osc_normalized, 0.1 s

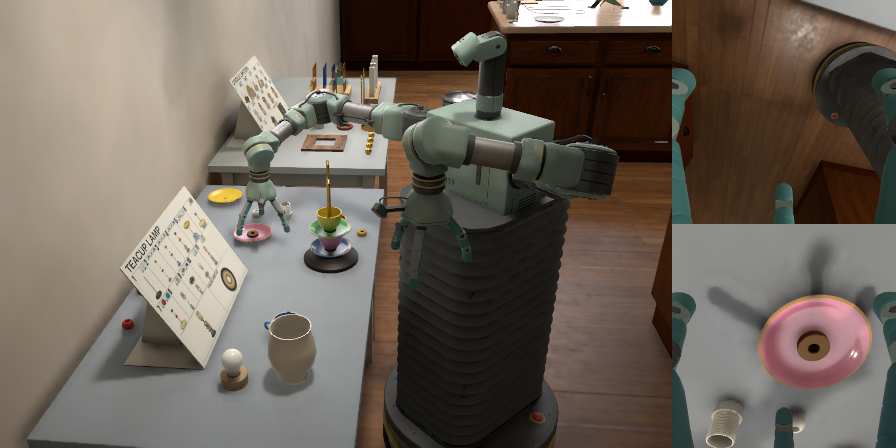R 384 -541 793, 2 -2 -100, 50 -87 3, 142, tips 0 -82 147, 71 41 147, -71 41 146. L 503 257 1071, 0 0 -100, 0 -100 0, 142, tips 0 82 147, 71 -41 147, -71 -41 147. Base. Camera 1274 984 1704, -54 -70 -47, -78 62 -3

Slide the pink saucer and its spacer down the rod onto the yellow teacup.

[-0.001, 0.000, -0.047, 0.000, 0.000, 0.000, -1.00, 0.000, 0.000, 0.000, 0.000, 0.000, 0.000, 0.000, 0.000, 0.000, 0.000, 0.000, 0.000, 0.000, 0.000, 0.000, -1.00, 0.000, 0.000, 0.000, 0.000, 0.000, 0.000, 0.000, 0.000, 0.000, 0.000, 0.000, 0.000]
